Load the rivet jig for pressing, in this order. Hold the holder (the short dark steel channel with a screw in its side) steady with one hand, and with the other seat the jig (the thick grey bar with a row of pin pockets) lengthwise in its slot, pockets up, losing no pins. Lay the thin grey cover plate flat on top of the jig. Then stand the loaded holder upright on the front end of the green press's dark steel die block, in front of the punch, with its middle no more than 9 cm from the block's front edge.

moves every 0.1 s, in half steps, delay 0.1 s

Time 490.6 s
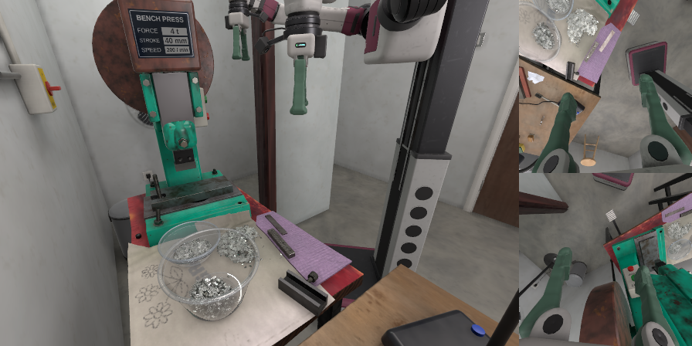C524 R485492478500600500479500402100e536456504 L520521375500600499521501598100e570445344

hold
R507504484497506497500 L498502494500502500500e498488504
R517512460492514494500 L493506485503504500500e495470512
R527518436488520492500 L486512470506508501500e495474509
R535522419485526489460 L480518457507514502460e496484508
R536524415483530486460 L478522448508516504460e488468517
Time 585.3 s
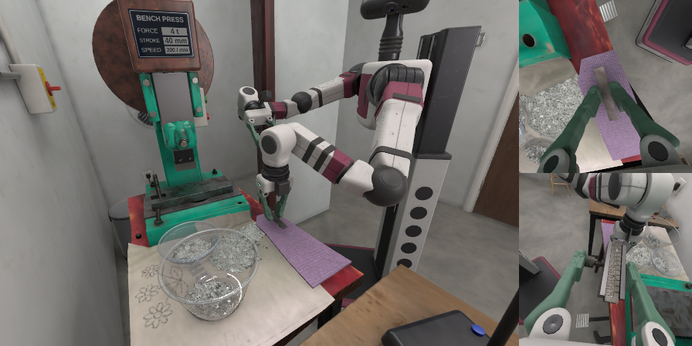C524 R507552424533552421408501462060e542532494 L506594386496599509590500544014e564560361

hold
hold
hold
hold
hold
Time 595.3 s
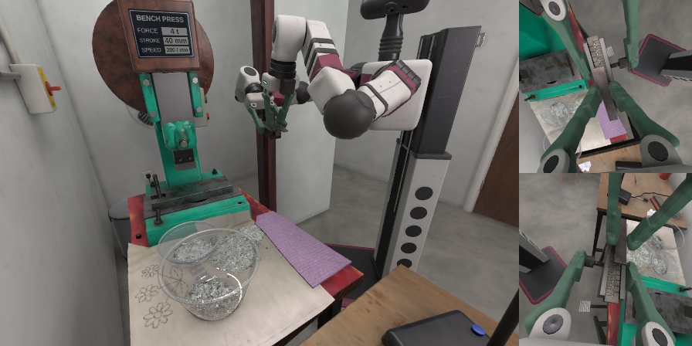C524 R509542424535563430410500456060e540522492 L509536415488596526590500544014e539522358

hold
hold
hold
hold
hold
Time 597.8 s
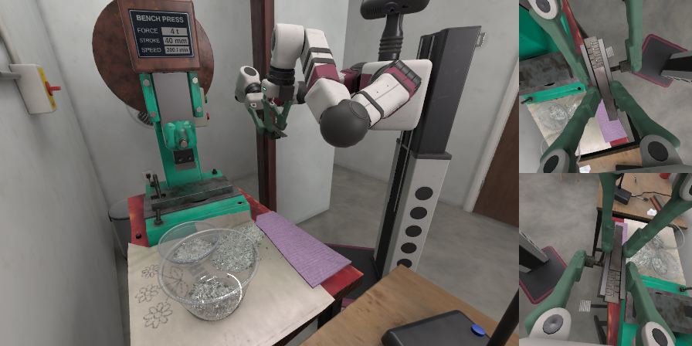C524 R509542424535563430410501456060e540522492 L509539416488596526590500544021e539526360

L502498499
L505490493
L510484487497500500500
L519490469493500498500
L526500453492500496479
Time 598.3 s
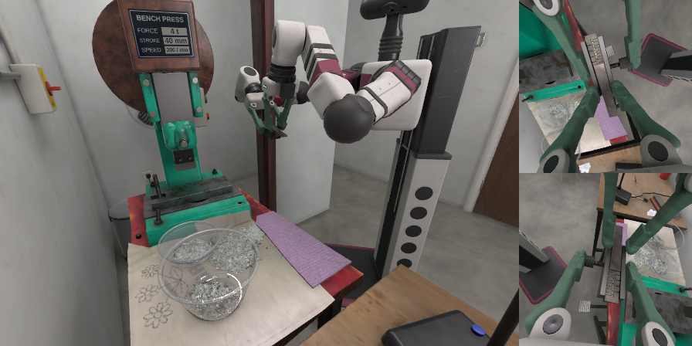C524 R509542424535563430410500455060e540522492 L510538414488596524590500544021e542520355

L528506446491500495500
L528508446491500495500
L524516454491500495500
L520522465492500496500
L510524481
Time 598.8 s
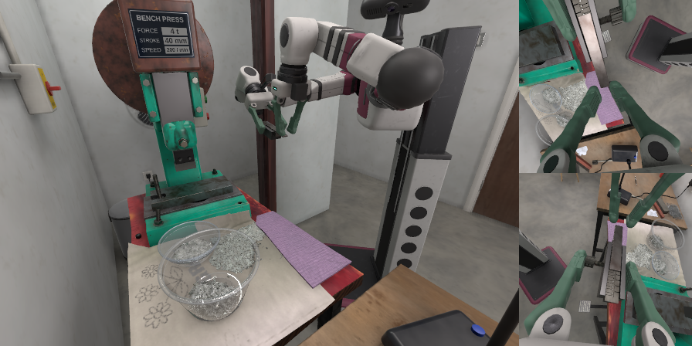C524 R509542424535563430410500455060e540522492 L517541400493599516590500544008e561502345

L503522495
L503514500
hold
L501498502
hold
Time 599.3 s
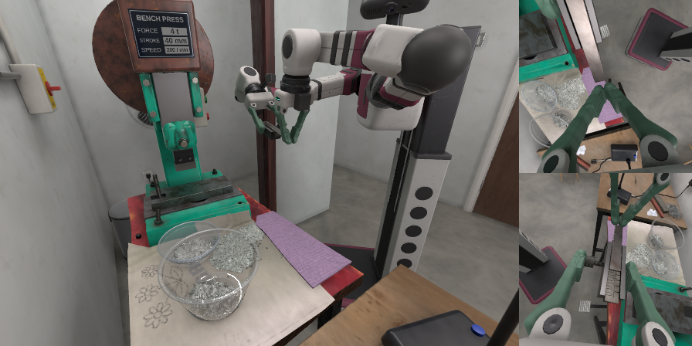C524 R509542424535563430410500456060e540522492 L518545398493599514590500544000e563501345

hold
hold
hold
hold
hold
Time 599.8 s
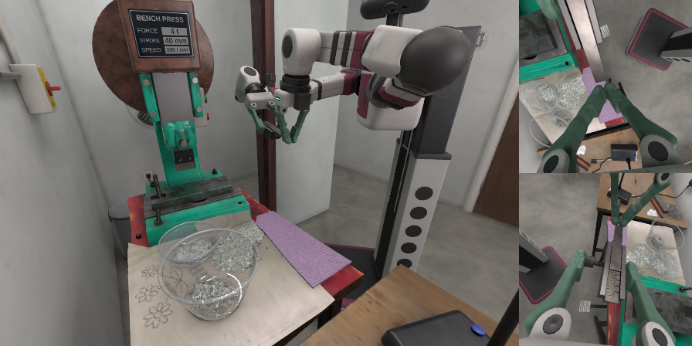C524 R509542424535563430410500456060e540522492 L518545399493599514590500544000e563501345

hold
hold
hold
hold
hold
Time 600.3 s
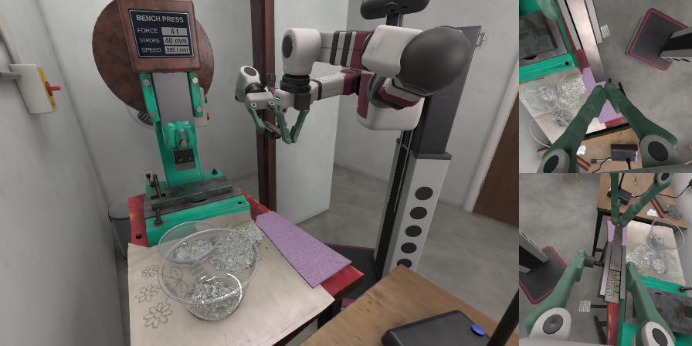C524 R509542424535563430410500456060e540522492 L518545399493599514590500544000e563501345

hold
hold
hold
hold
hold
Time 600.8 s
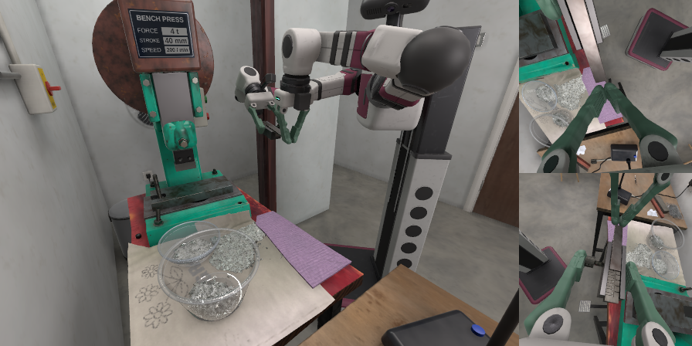C524 R509542424535563430410500456060e540522492 L518545399493599514590500544000e563501345

hold
hold
hold
hold
hold
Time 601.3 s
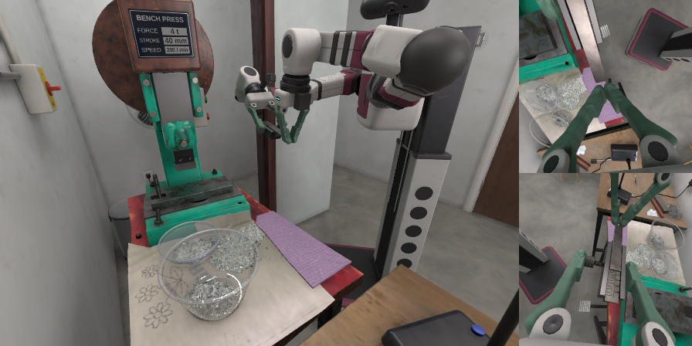C524 R509542424535563430410500456060e540522492 L518545399493599514590500544000e563501345

L499498506
L496498511
L495498512501500502500
L495498512
L496498514
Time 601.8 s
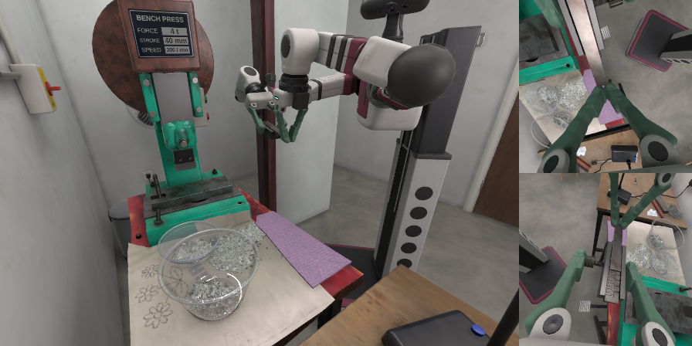C524 R509542424535563430410500456060e540522492 L517545401492599515590500544000e558508346

L496496514
L496496514501500502500
L496498514
L496498514503500500500
L496498514
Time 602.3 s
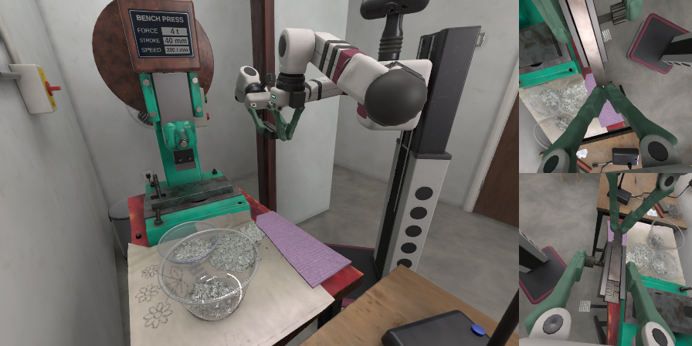C524 R509542424535563430410500456060e540522492 L515544404492598516590500544000e552516349

L496496514
L496496514
L497498513501500502500
L498498510
L499498506
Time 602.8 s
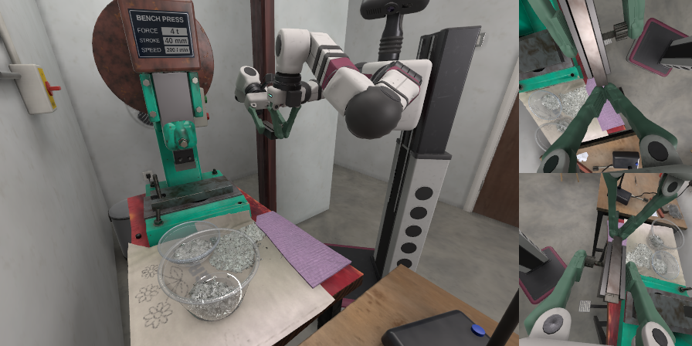C524 R509542424535563430410500456060e540522492 L513544408491598518590500544000e547521352

hold
hold
hold
hold
hold
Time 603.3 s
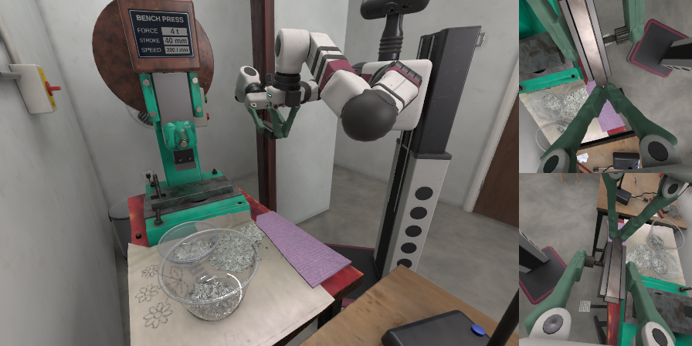C524 R509542424535563430410500456060e540522492 L513544408491598518590500544000e546521353

hold
hold
hold
hold
hold
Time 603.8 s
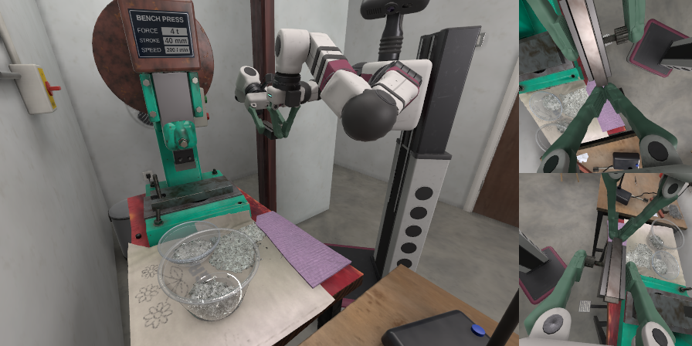C524 R509542424535563430410500456060e540522492 L513544408491598518590500544000e546521353

hold
hold
hold
hold
hold
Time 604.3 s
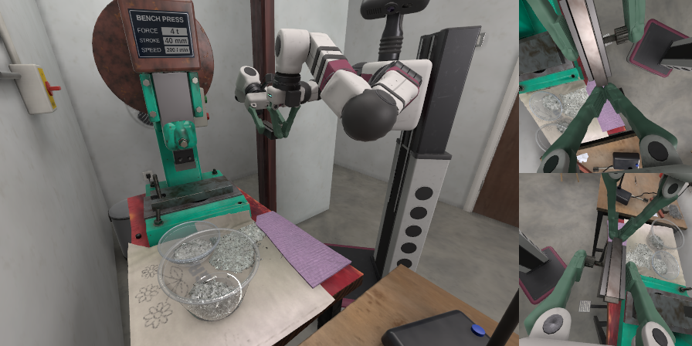C524 R509542424535563430410500456060e540522492 L513544408491598518590500544000e546521353

hold
hold
hold
hold
hold
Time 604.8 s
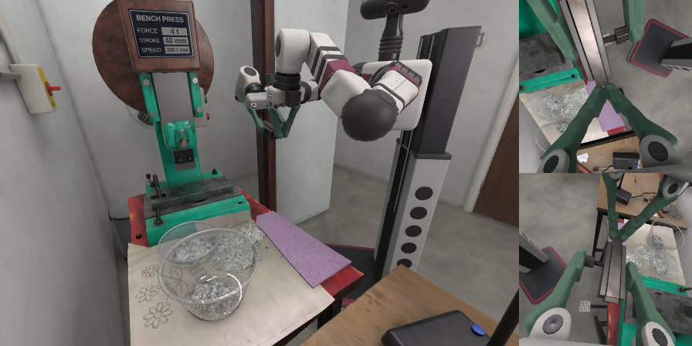C524 R509542424535563430410500456060e540522492 L513544408491598518590500544000e546521353

hold
hold
hold
hold
hold
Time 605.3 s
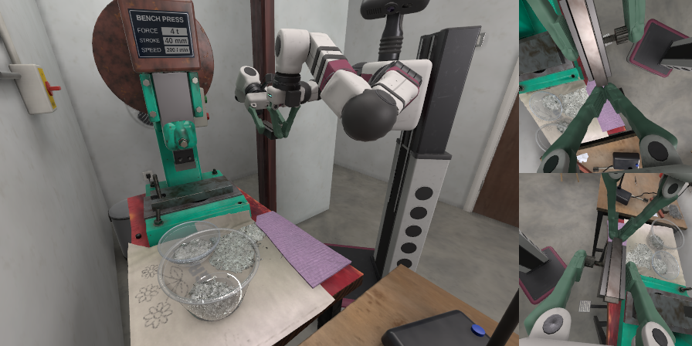C524 R509542424535563430410500456060e540522492 L513544408491598518590500544000e546521353

hold
hold
hold
hold
hold
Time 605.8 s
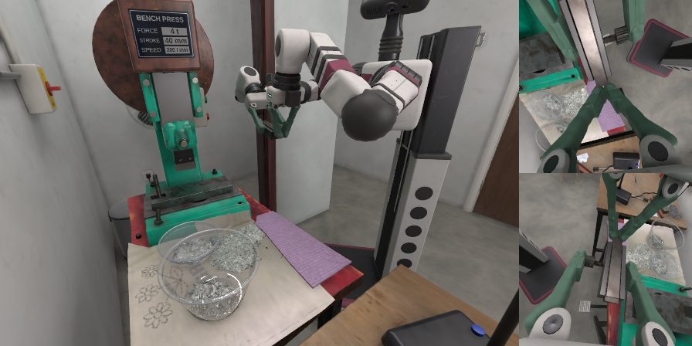C524 R509542424535563430410500456060e540522492 L513544408491598518590500544000e546521353

hold
hold
hold
hold
hold
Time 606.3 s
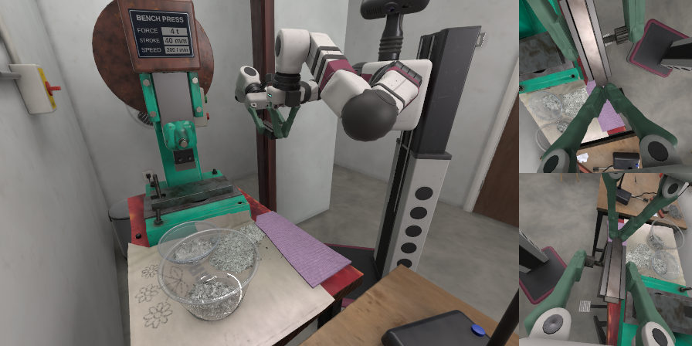C524 R509542424535563430410500456060e540522492 L513544408491598518590500544000e546521353

hold
hold
hold
hold
hold
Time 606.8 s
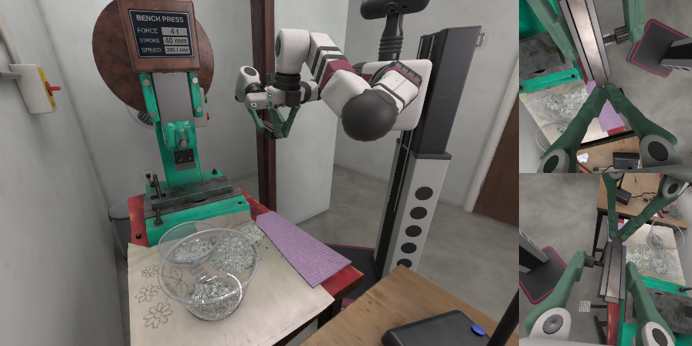C524 R509542424535563430410500456060e540522492 L513544408491598518590500544000e546521353

hold
hold
hold
hold
hold
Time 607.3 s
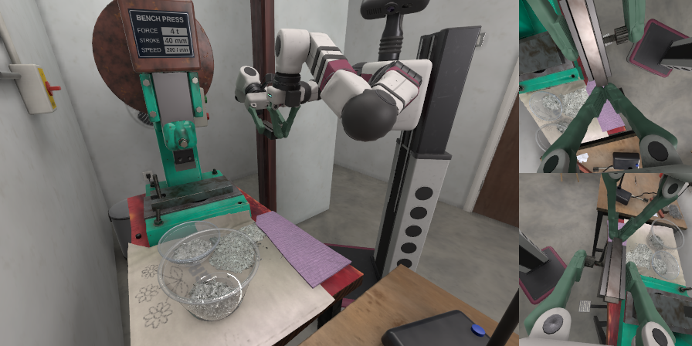C524 R509542424535563430410500456060e540522492 L513544408491598518590500544000e546521353

hold
hold
hold
hold
hold
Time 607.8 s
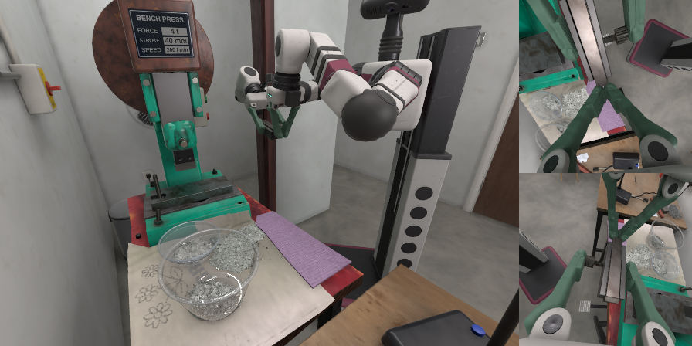C524 R509542424535563430410500456060e540522492 L513544408491598518590500544000e546521353

hold
hold
hold
hold
hold
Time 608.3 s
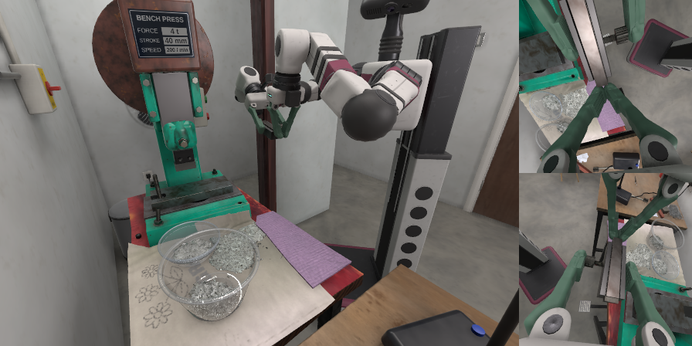C524 R509542424535563430410500456060e540522492 L513544408491598518590500544000e546521353

hold
hold
hold
hold
hold
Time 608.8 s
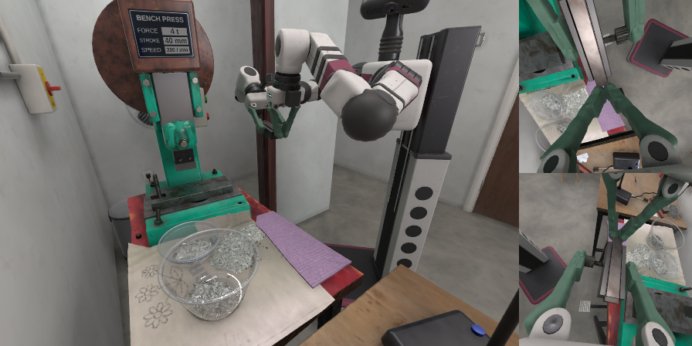C524 R509542424535563430410500456060e540522492 L513544408491598518590500544000e546521353

hold
hold
hold
hold
hold
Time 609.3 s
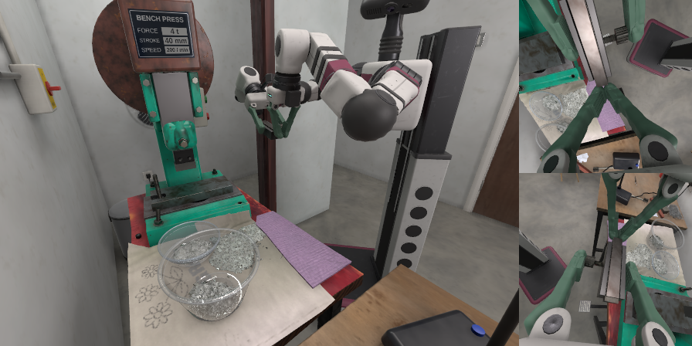C524 R509542424535563430410500456060e540522492 L513544408491598518590500544000e546521353

hold
hold
hold
hold
hold
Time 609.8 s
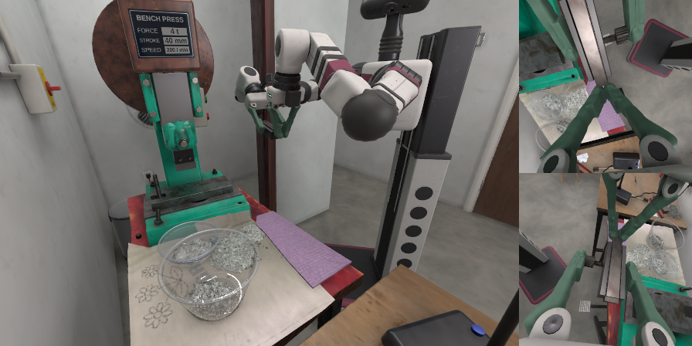C524 R509542424535563430410500456060e540522492 L513544408491598518590500544000e546521353

hold
hold
hold
hold
hold
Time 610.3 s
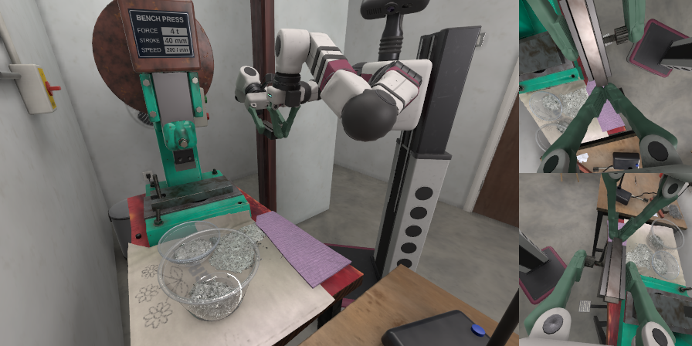C524 R509542424535563430410500456060e540522492 L513544408491598518590500544000e546521353

hold
hold
hold
hold
hold
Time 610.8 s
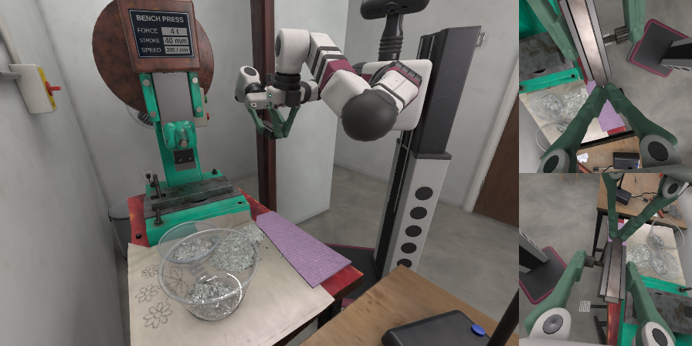C524 R509542424535563430410500456060e540522492 L513544408491598518590500544000e546521353

hold
hold
hold
hold
hold
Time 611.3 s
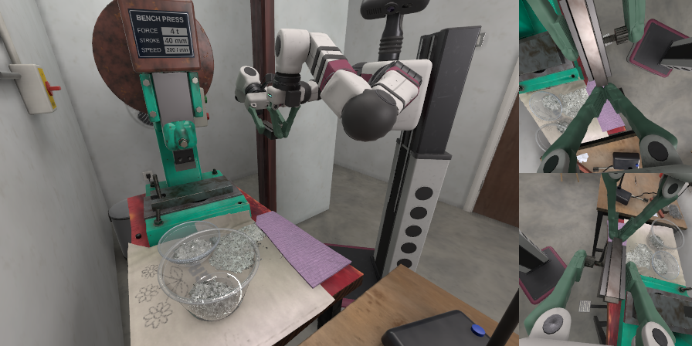C524 R509542424535563430410500456060e540522492 L513544408491598518590500544000e546521353

hold
hold
hold
hold
hold
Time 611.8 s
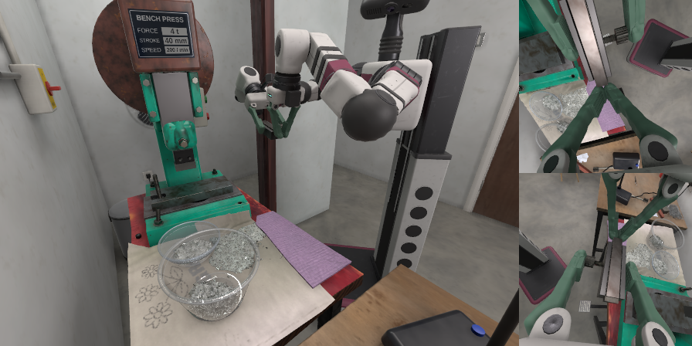C524 R509542424535563430410500456060e540522492 L513544408491598518590500544000e546521353

hold
hold
hold
hold
hold
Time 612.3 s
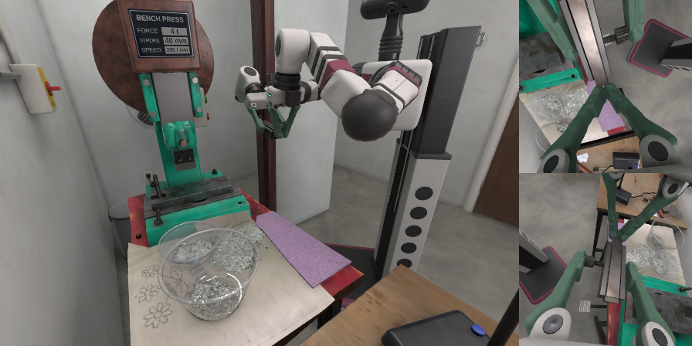C524 R509542424535563430410500456060e540522492 L513544408491598518590500544000e546521353

hold
hold
hold
hold
hold
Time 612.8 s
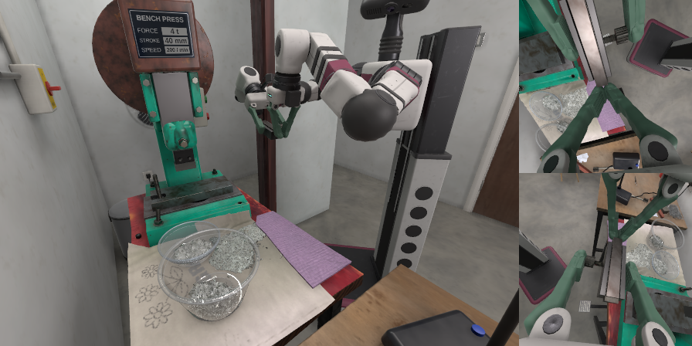C524 R509542424535563430410500456060e540522492 L513544408491598518590500544000e546521353

hold
E493494
E471476
E439450
E409425
